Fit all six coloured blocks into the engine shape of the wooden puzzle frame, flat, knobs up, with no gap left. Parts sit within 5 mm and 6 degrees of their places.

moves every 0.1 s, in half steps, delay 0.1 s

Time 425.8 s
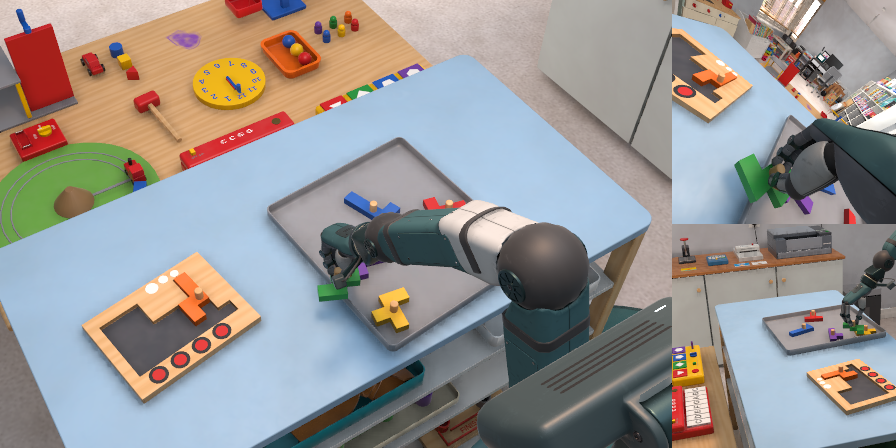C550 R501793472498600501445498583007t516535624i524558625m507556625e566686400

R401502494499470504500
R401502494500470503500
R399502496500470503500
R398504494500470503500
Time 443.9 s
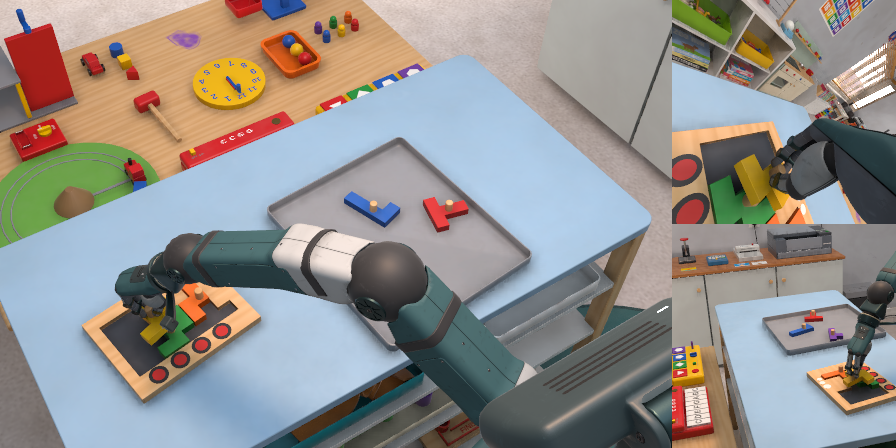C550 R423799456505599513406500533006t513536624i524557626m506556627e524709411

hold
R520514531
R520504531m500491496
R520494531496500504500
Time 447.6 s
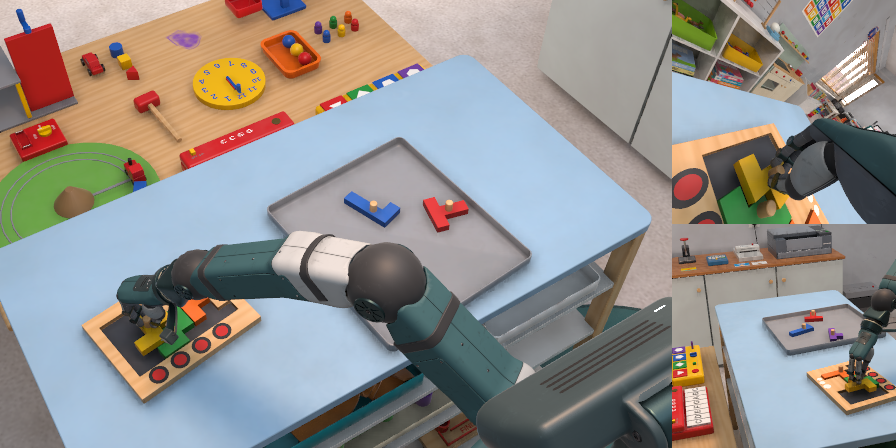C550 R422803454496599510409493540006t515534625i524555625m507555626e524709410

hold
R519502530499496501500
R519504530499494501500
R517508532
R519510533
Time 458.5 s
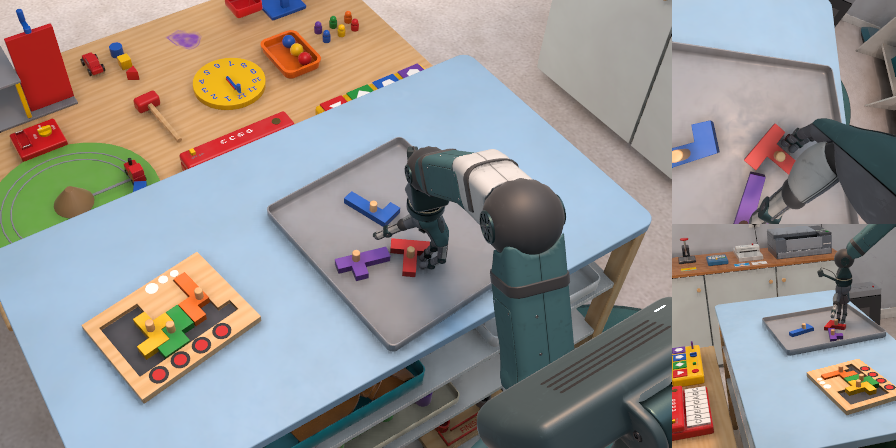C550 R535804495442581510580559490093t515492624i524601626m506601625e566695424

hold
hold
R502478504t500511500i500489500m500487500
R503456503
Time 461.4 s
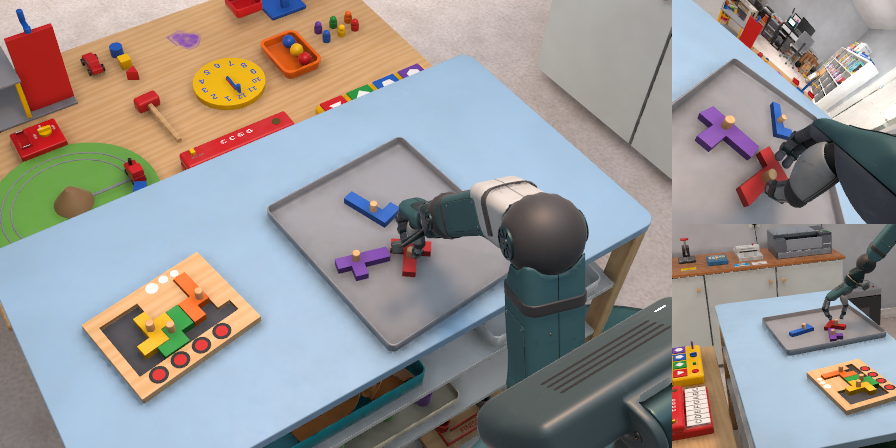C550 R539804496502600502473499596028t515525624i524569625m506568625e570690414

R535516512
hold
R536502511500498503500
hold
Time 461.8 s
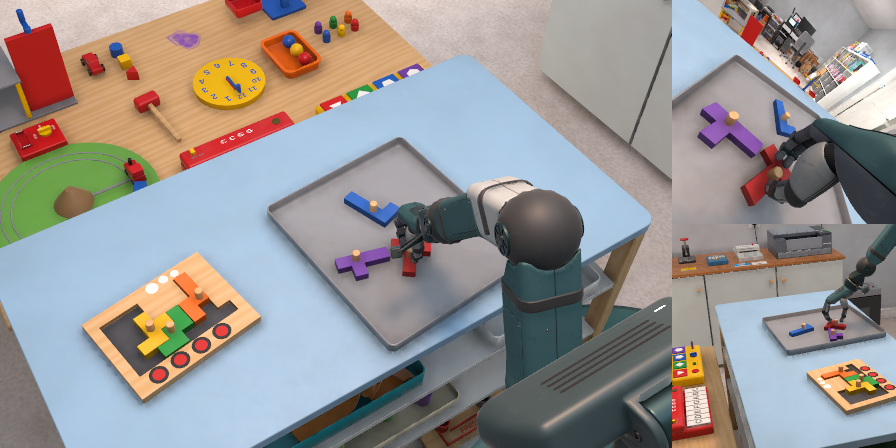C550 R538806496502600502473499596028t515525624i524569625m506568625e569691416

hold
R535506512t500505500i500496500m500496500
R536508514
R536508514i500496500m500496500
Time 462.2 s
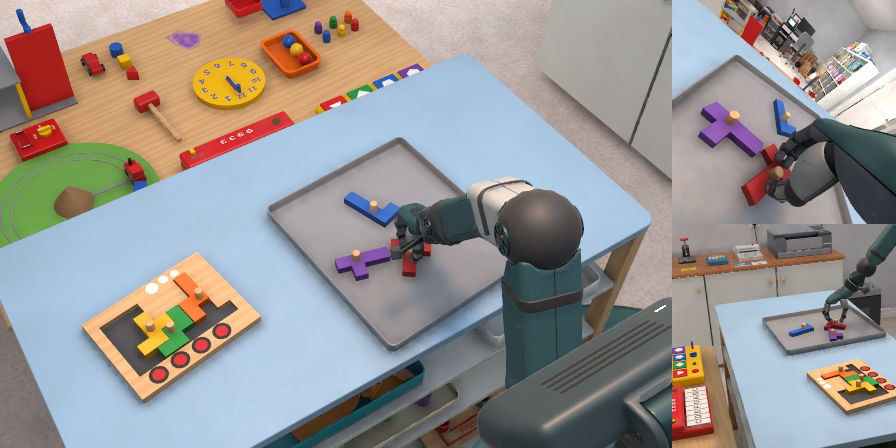C550 R538807496502600502473499596024t515528624i524567625m506566625e569691416

R536506511t500504500i500496500m500496500
R536504511i500496500m500496500
Rt500503500i500496500m500496500
Rt500504500i500496500m500495500
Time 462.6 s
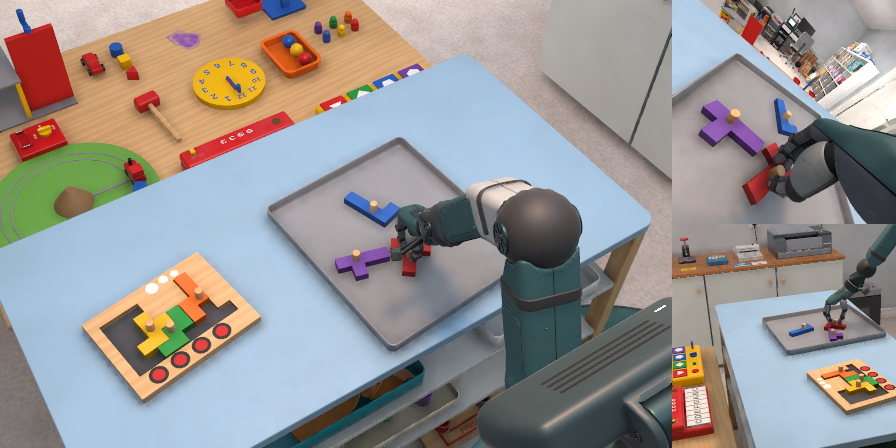C550 R539808496502600502473499596014t515532624i524562625m506561625e569691417

Rt500504500i500496500m500495500
Rt500504500i500496500m500495500
Rt500501500i500499500m500499500
Rt500505498i500499499m500499498
Rt501509497i499497499m500497498
Rt501511497i499496499m500495498
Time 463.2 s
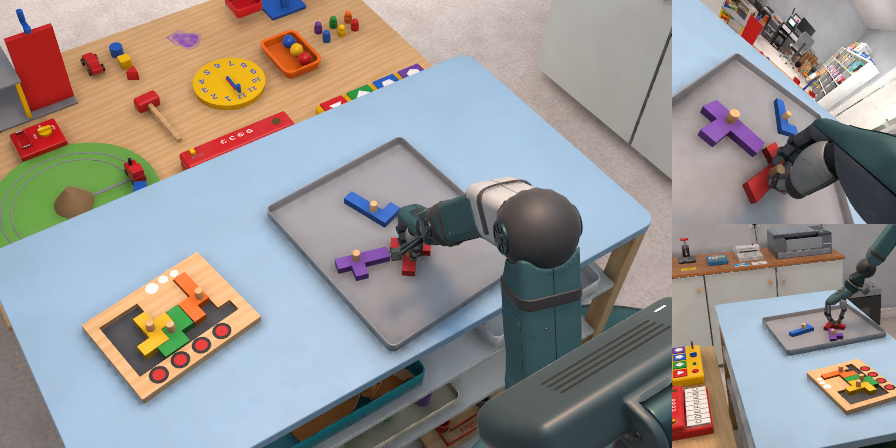C550 R539807496502600502473499596009t515534625i524559625m507558625e569691417

Rt501509497i499495498
Rt500509497i499494498
Rm499495498
Ri499495499
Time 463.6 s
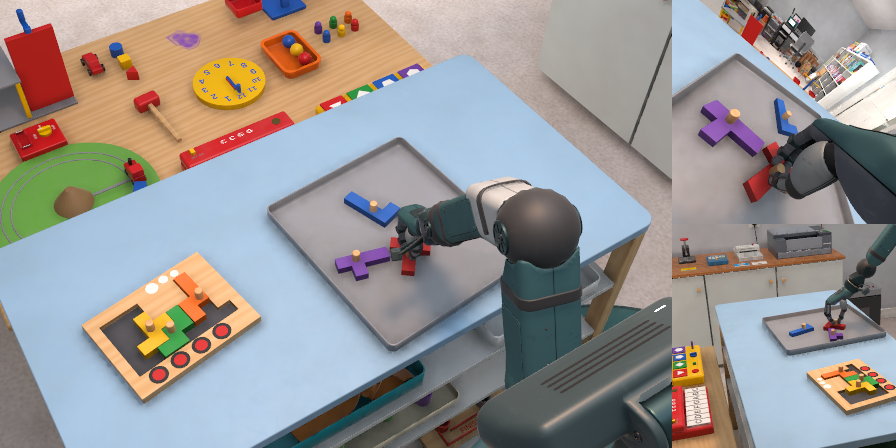C550 R539808496502600502473499596007t516536624i524558625m507557625e569691417

hold
R535500512
R536480511t501508498m500497499
R535458512t501506499i499497499
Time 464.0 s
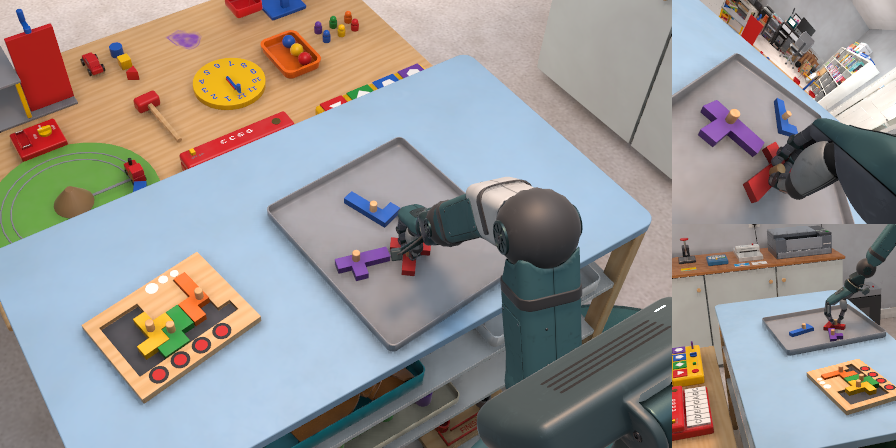C550 R538807496502600502473499596007t515536624i524558626m506557625e569691417

R526446510500496503500t500506498
R510446504499492504500
R476464494497486503500
R445484486497478506500
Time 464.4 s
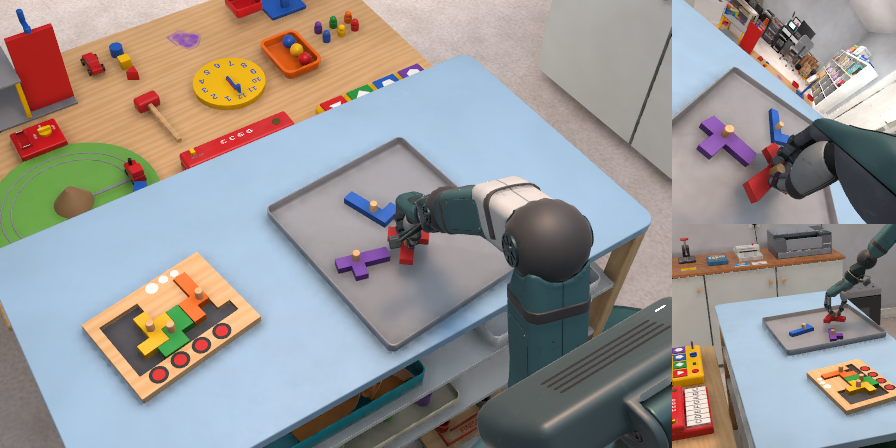C550 R536797495501600502472498596007t515535624i524559626m506557625e570688409

R428496484497476506500
R423496482497474506500t501508498i499495498
R417498482497474506500t501509497m500496498
R414498482496474507500t501510497
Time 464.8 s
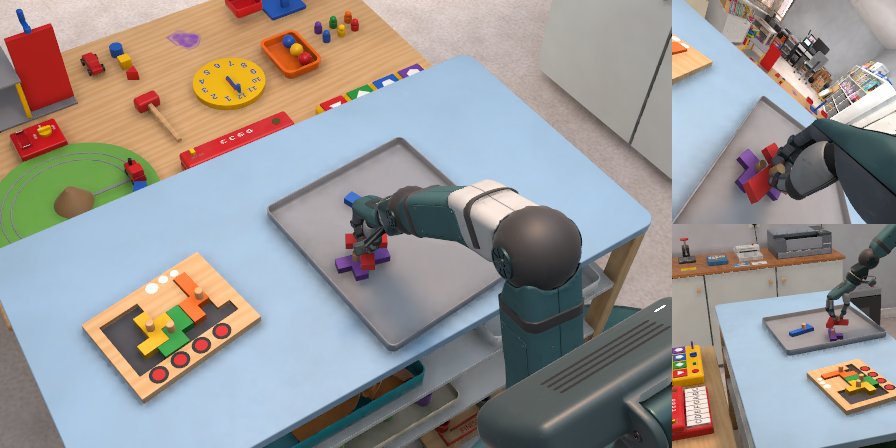C550 R515794489500600502457499590007t515535624i524558625m506557625e566688407

R413500483496474507500
R413500483497474506500
R410500486497474506500
R409500488497476506500
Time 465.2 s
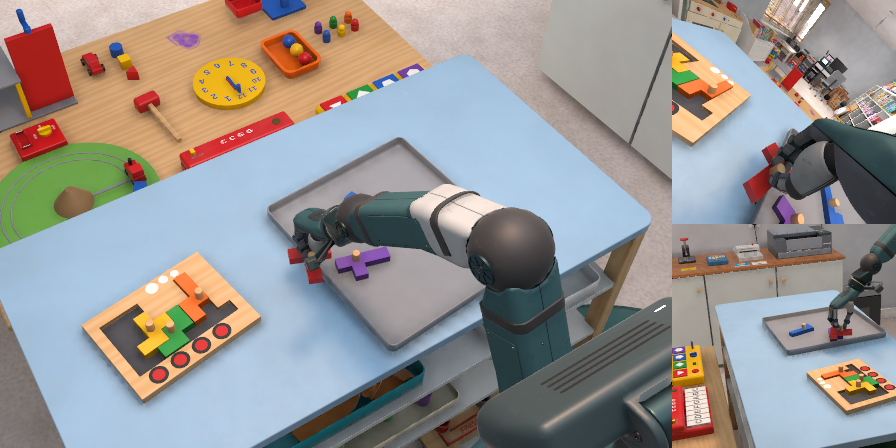C550 R490794481498600501442498581007t515536624i524558625m506557625e559690408

R407502487497476506500
R407504487497476506500
R406502488499474504500
R406502488497474503500
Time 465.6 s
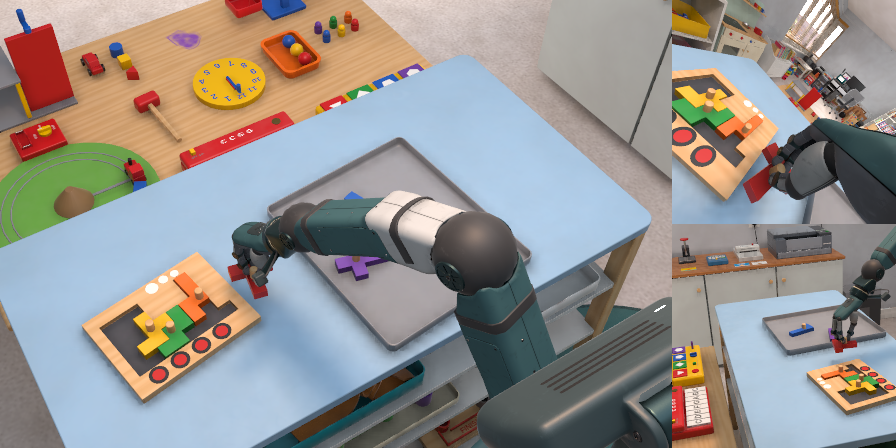C550 R465793472497600500430498571007t515536624i524558625m506557625e548694410

R403504488497476503500
R402506490500476503500
R405506490500476503500
R407504489500478503500
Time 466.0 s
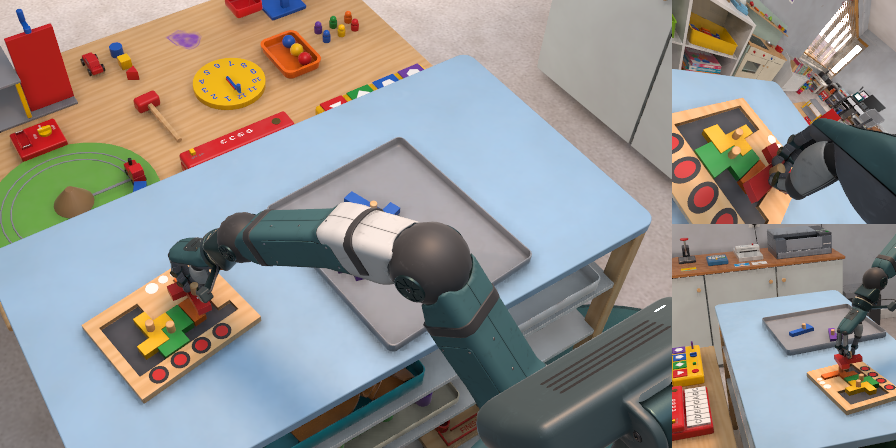C550 R440794464498600501419498558007t515536624i524558625m506557625e536701411

R419504494500480503500
R435506501500482503500
R457510509500486503500
R477512517497490503500
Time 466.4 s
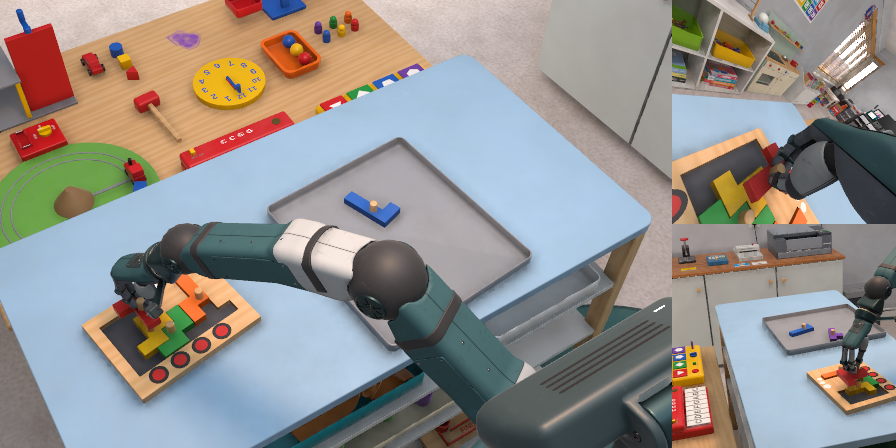C550 R419794457499600503412497547007t515536624i524558625m506557625e524710411

R498508523
hold
hold
hold
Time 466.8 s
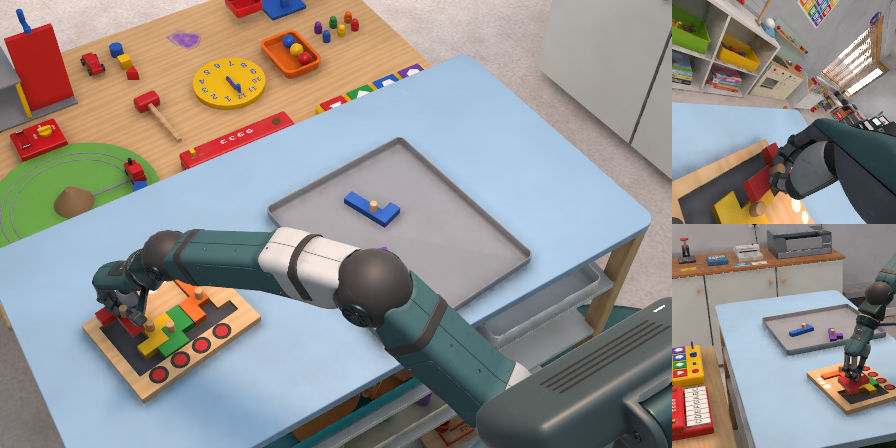C550 R414796455499600504410497544007t515536624i524558625m506557625e520713411

R516510533500494506500t500509498i499494498
R517520534503492508500
R519524533
R519522533
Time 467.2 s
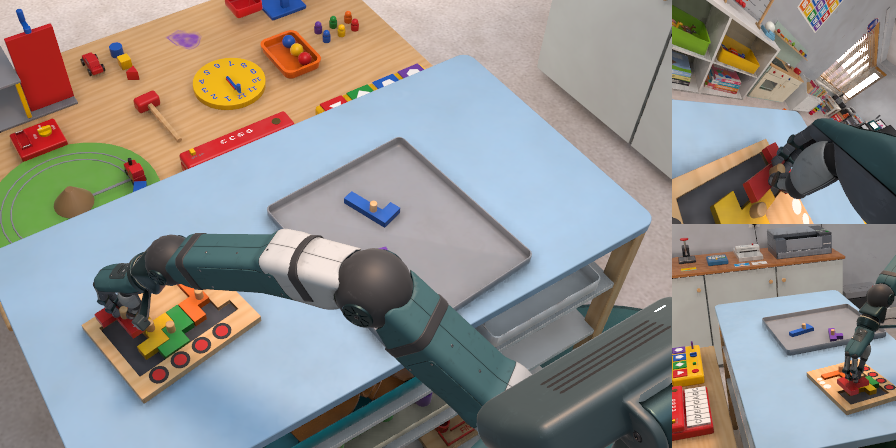C550 R413798455496600506410494543007t515536624i524558625m506557625e521713411

R517518532
R517512532
R517506532
hold
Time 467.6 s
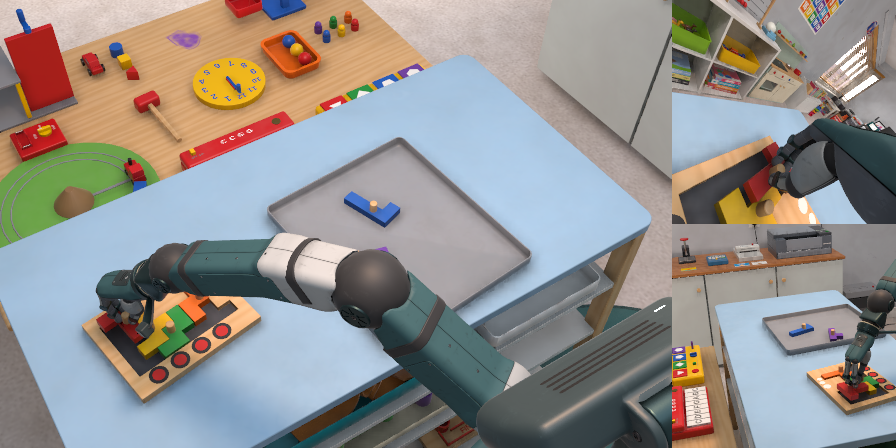C550 R413801455496600507410493542007t515536624i524558625m506557625e520714412

hold
R517502532493500499500
R516502533488502495500
R516502533
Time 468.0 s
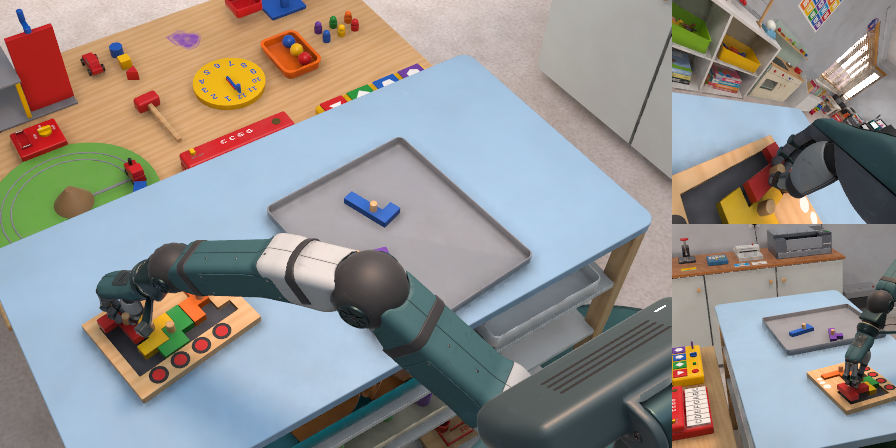C550 R413802455497600505410495544007t515536624i524558625m506557625e519714412

R517504532
R519508530
R517510532
hold
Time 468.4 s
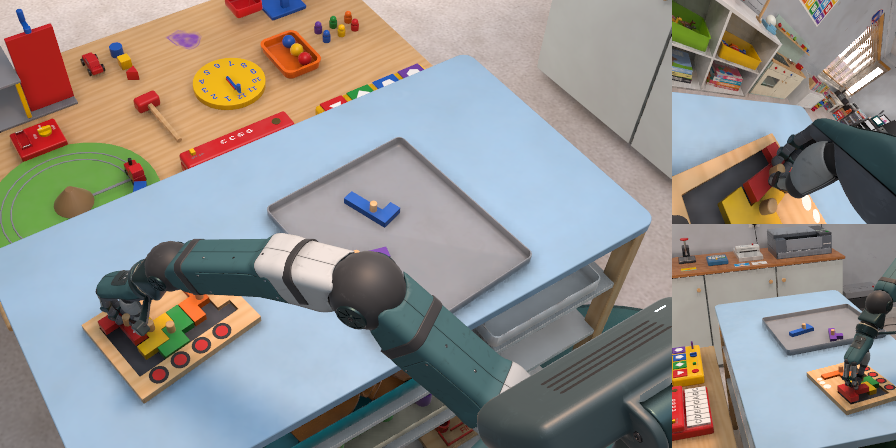C550 R413803455499600503411497545007t515536624i524558625m506557625e519715412

R517502532
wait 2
R517502532
R519504530497496500500
R519508530
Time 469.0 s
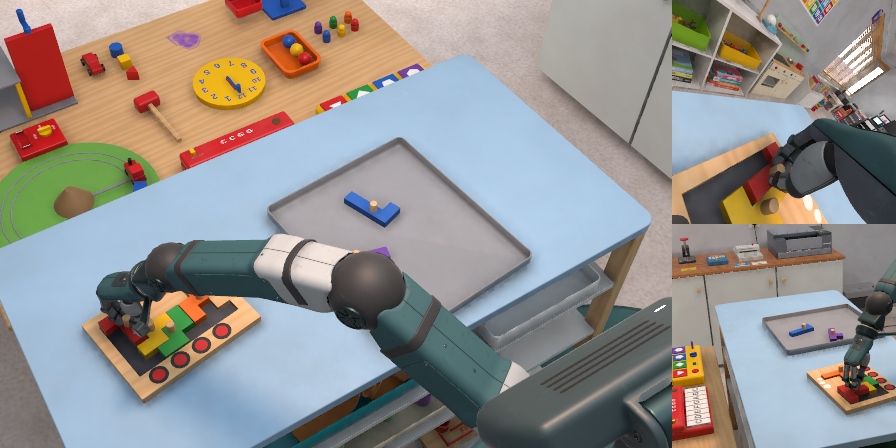C550 R413804455499600503410497544007t515536624i524558625m506557625e518716412

R517510532496498502500
R516510533
R516508533
R516508533
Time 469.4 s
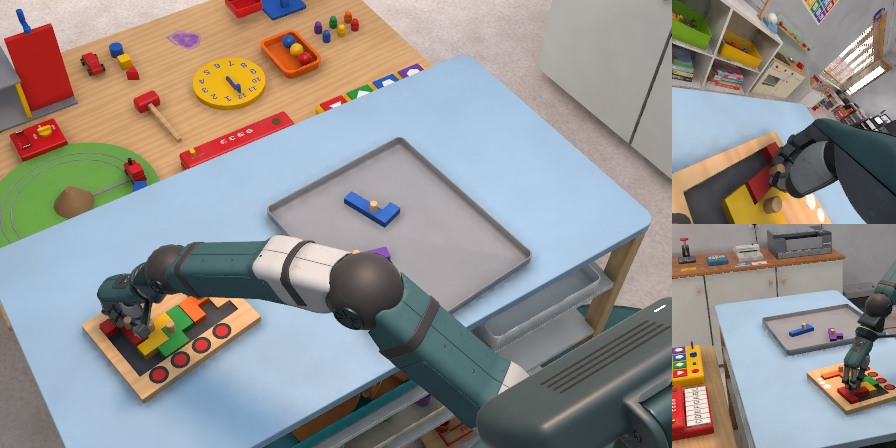C550 R413805455499600503410498545007t515536624i524558625m506557625e518716413

R516508533
R517506532
Rt500508497i499495498
R517502532t500506498i499496499m500498499
hold
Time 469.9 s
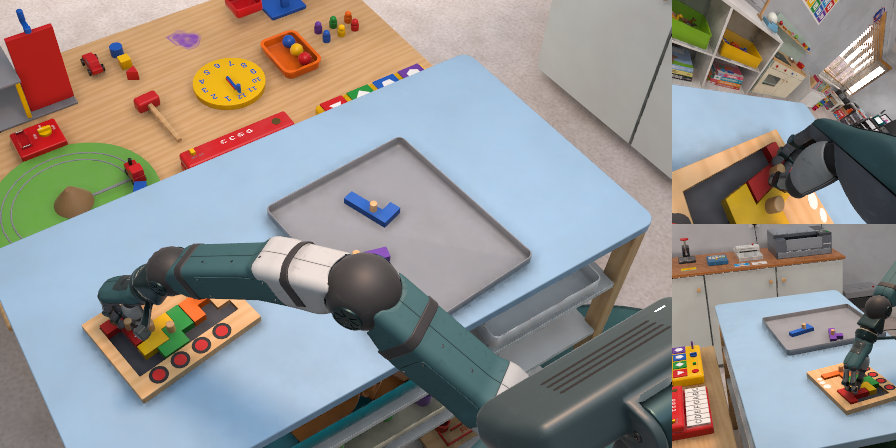C550 R413807455499600503411498545007t515536624i524558625m506557625e517717413

Rt499497500i500503500m500503500
Rt499496500m501503500
Ri499503500
Ri499503500m501503500
Rt500501500i500503500m500503500
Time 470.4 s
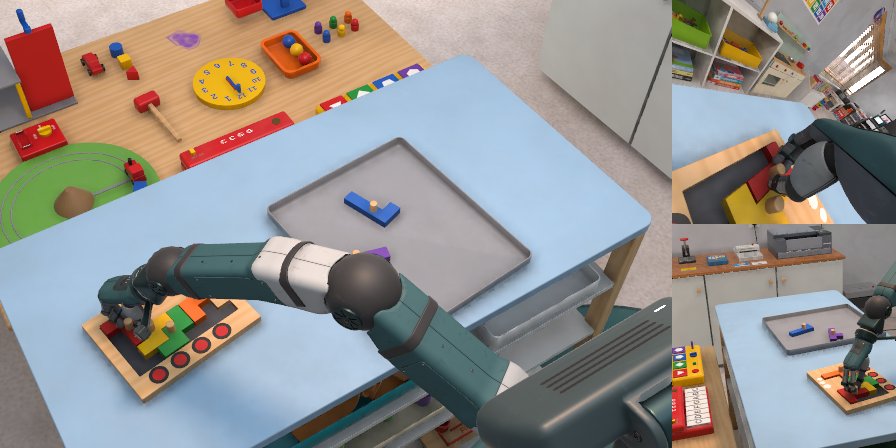C550 R413807455499600503411498545014t514532624i523561625m507560625e517717413

Rt500501500i499503500m499503500
Ri499503500m499503500
Rm499504500
Ri499501500m499503500
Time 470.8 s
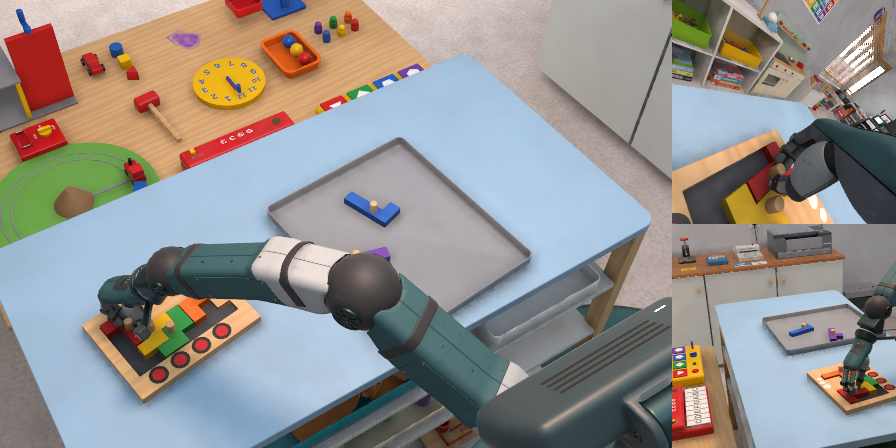C550 R413807455499600503411498545017t514533624i522565625m506564625e517717413

Rm499502500
Rm499500500
Rm499500500
Rm499500500
R517500532
R517492532
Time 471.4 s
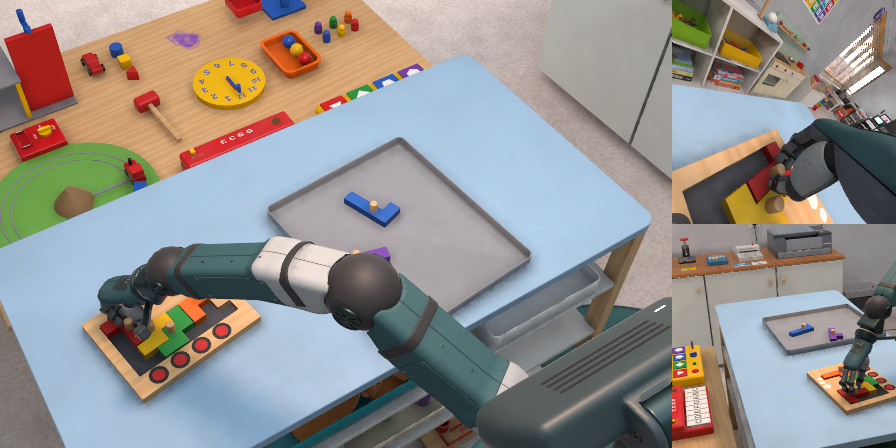C550 R413807455499600503411498545018t514533624i521566625m505566625e517717413

R517482532
R514472532
R514470532
R516480530
